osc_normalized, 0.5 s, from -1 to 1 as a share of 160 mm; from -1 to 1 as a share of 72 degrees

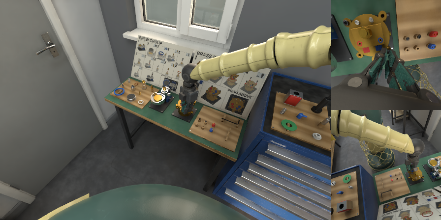R 689 204 838, 0 -1 -100, -48 -88 1, 8. Camera 120 36 1472, 60 31 -74, 46 -89 0

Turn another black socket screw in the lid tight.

[0.007, -0.114, 0.008, 0.002, 0.004, 0.776, 0.59]
